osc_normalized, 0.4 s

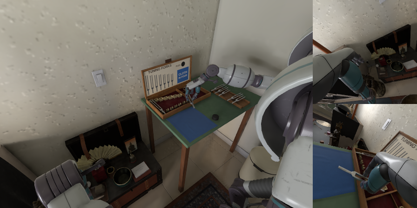R 600 -305 81, 4 10 -99, 71 69 10, 5, tips 21 40 153, 23 77 155, 9 55 79. L 562 543 160, 0 0 -100, -100 0 0, 119, tips 21 13 152, 30 -130 154, 6 -130 154. Base. Camera 146 517 748, 56 -56 -61, -73 -68 -5

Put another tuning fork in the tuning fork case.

[0.444, 0.427, 0.004, 0.025, -0.038, 0.385, 1.00, 0.000, 0.000, 0.000, 0.000, 0.000, 0.000, 0.000, 0.000, 0.000, 0.000, 0.000, 0.000, 0.000, 0.000, 0.000, -1.00, 0.000, 0.000, 0.000, 0.000, 0.000, 0.000, 0.000, 0.000, 0.000, 0.000, 0.000, 0.000]
